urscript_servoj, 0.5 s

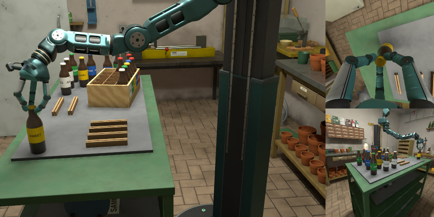R joints 27 56 42 40 -56 131, 720 -226 1037, 28 7 -96, -93 -20 -29, 20, tips 0 -17 151, 16 9 152, -17 10 152. Torso joints 761. Base. Camera 1006 855 1422, -57 -74 -36, -79 62 -1
servoj([0.4676, 0.9852, 0.7268, 0.7021, -0.9691, 2.2838])
rq_move(220)
set_thumb([0.000, -0.017, 0.151])
set_index([0.016, 0.009, 0.152])
set_middle([-0.017, 0.010, 0.152])
set_torso([0.761])
set_base([0.000, 0.000, 0.0000])

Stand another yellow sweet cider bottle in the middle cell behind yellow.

servoj([0.5355, 0.8599, 1.2365, 0.5990, -1.2797, 2.5241])
rq_move(247)
set_thumb([0.000, 0.008, 0.136])
set_index([-0.018, -0.010, 0.126])
set_middle([0.017, -0.009, 0.126])
set_base([0.000, 0.000, -0.0002])
